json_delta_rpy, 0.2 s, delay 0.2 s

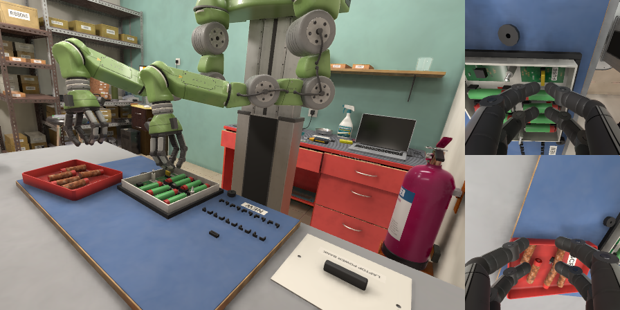R 517 -282 111, 0 23 -97, -40 89 21, 32, tips 19 -24 146, 18 24 147, -18 24 146, -18 -24 146. L 391 -46 69, 0 26 -97, -100 1 0, 5, tips 18 10 147, 18 -11 147, -18 -12 146, -18 11 147. Base. Camera 837 487 314, -78 -55 -28, -59 80 9

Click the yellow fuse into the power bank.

{"left": {"position": {"x": -1.0, "y": 0.8, "z": -5.5}, "grip": 0.00, "thumb": {"thumb_x": 0.0, "thumb_y": -1.0, "thumb_z": 0.0}, "index": {"index_x": 0.0, "index_y": 1.4, "index_z": 0.0}, "middle": {"middle_x": 0.0, "middle_y": 2.8, "middle_z": 0.0}, "ring": {"ring_x": 0.0, "ring_y": -1.4, "ring_z": 0.0}}}
